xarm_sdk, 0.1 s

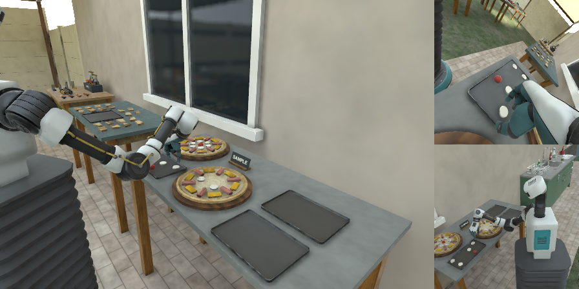R 516 -317 83, 5 -2 -100, 28 96 -1, 30, tips 15 16 125, 15 78 126, 6 43 74, -10 41 65, -22 39 59. Base. Camera -453 -925 585, 87 35 -36, 37 -93 0
arm.set_servo_cartesian([516.1, -316.8, 82.5, -179.7, 2.9, 163.9])
arm.set_gripper_position(264)
arm.move_thumb(14.8, 15.7, 124.7)
arm.move_index(15.0, 77.8, 125.6)
arm.move_middle(6.5, 43.2, 74.3)
arm.move_ring(-9.6, 40.6, 65.5)
arm.move_little(-21.6, 39.3, 59.2)
base.move(0.0, 0.0, 0.0)

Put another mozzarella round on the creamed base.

arm.set_servo_cartesian([533.8, -260.1, 82.1, -180.2, 3.8, 168.9])
arm.set_gripper_position(268)
arm.move_thumb(15.0, 16.2, 124.7)
arm.move_index(15.0, 77.4, 125.6)
arm.move_middle(6.5, 43.2, 74.4)
arm.move_ring(-9.6, 40.6, 65.4)
arm.move_little(-21.3, 39.2, 58.9)
